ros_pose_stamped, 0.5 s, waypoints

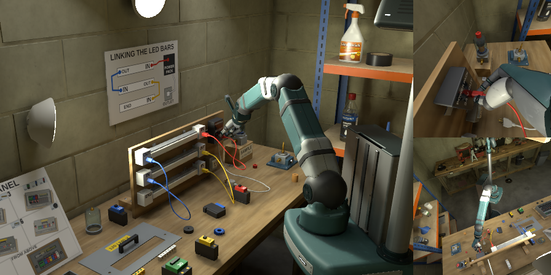R 181 -733 194, 64 -37 -67, -73 -56 -40, 1, tips 14 35 123, 16 57 126, 7 45 62. Base. Camera 580 1018 822, -17 -93 -33, -98 18 0
pose: {position: {x: 0.1807, y: -0.7326, z: 0.1941}, orientation: {x: -0.783, y: 0.471, z: -0.406, w: 0.009}}
gripper: {position: 0.0013}
thumb: {thumb_x: 0.0145, thumb_y: 0.0349, thumb_z: 0.1235}
index: {index_x: 0.0162, index_y: 0.0573, index_z: 0.1260}
middle: {middle_x: 0.0068, middle_y: 0.0450, middle_z: 0.0624}
base: {forward: 0.0000, left: 0.0000, turn_left: 0.000}

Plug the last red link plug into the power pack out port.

pose: {position: {x: 0.1815, y: -0.7338, z: 0.1936}, orientation: {x: -0.783, y: 0.471, z: -0.406, w: 0.009}}
gripper: {position: 0.0167}
thumb: {thumb_x: 0.0146, thumb_y: 0.0227, thumb_z: 0.1235}
index: {index_x: 0.0157, index_y: 0.0710, index_z: 0.1251}
middle: {middle_x: 0.0068, middle_y: 0.0450, middle_z: 0.0644}
base: {forward: 0.0002, left: 0.0000, turn_left: 0.001}
